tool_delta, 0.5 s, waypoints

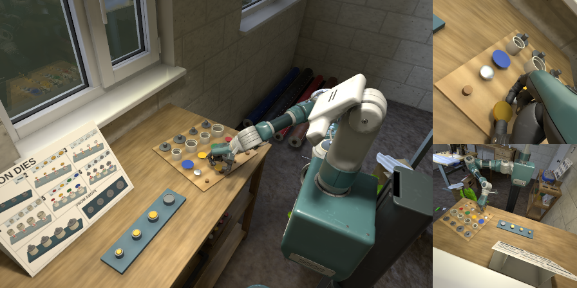R 61 845 842, 0 100 -1, -85 0 53, 17, tips 17 24 107, 17 68 108, 6 45 63, -10 42 56, -22 41 51. Base. Camera 889, 4 65 76, 100 -6 0

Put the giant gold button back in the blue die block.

R681560486500501475485t500506498i501492497m500500500r500499500l500500500 B500500500
